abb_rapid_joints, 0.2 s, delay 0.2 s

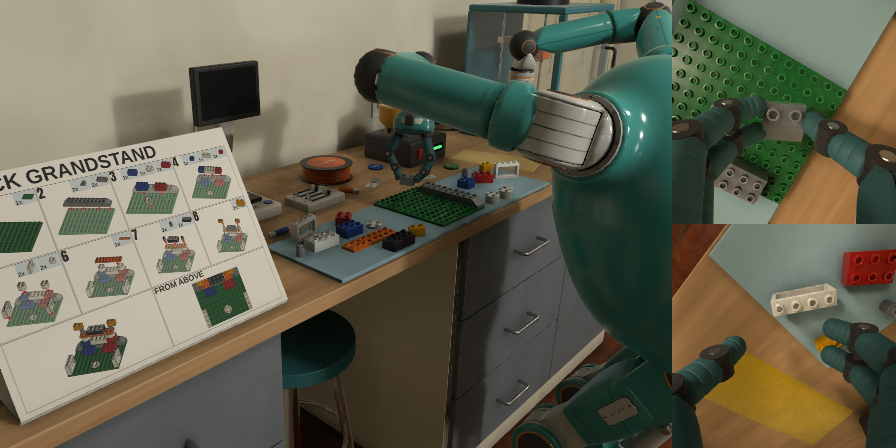R joints 137 95 -108 119 106 -79 -1, 443 -310 101, 0 0 -100, 66 75 0, 57, tips 0 -38 146, 12 37 146, -12 36 147. L joints 123 39 -84 85 -78 102 99, 496 58 81, -12 27 -95, 90 44 1, 25, tips 0 21 145, 12 -21 147, -12 -21 147. Torso joints 374. Base. Camera -320 1129 494, 65 -67 -37, -72 -70 0
T_ROB_R: MoveAbsJ [137.5,94.5,-108.2,118.9,105.6,-78.5,-1.3], vmax, fine, tool0;
T_ROB_R: g_MoveTo 57.4;
T_ROB_R: Set_thumb [0.0,-37.9,145.7];
T_ROB_R: Set_index [11.5,36.8,146.3];
T_ROB_R: Set_middle [-11.5,36.5,146.7];
T_ROB_L: MoveAbsJ [122.8,38.5,-83.7,85.0,-77.9,101.7,98.7], vmax, fine, tool0;
T_ROB_L: g_MoveTo 25.3;
T_ROB_L: Set_thumb [0.0,21.5,144.8];
T_ROB_L: Set_index [11.5,-20.9,146.5];
T_ROB_L: Set_middle [-11.5,-21.0,146.8];
Set_torso [374.5];
Set_base [0.0,0.0,0.0];

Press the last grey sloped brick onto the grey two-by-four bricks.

T_ROB_R: MoveAbsJ [137.2,94.5,-108.3,118.9,105.5,-78.3,-1.4], vmax, fine, tool0;
T_ROB_R: g_MoveTo 57.8;
T_ROB_R: Set_thumb [0.0,-38.1,145.7];
T_ROB_R: Set_index [11.5,37.1,146.3];
T_ROB_R: Set_middle [-11.5,36.4,146.9];
T_ROB_L: MoveAbsJ [123.3,31.2,-84.5,68.2,-70.4,100.2,121.3], vmax, fine, tool0;
T_ROB_L: g_MoveTo 10.8;
T_ROB_L: Set_thumb [0.0,-4.3,133.0];
T_ROB_L: Set_index [11.5,-0.4,138.6];
T_ROB_L: Set_middle [-11.5,0.0,138.8];
Set_torso [375.7];
Set_base [0.1,0.0,0.0];
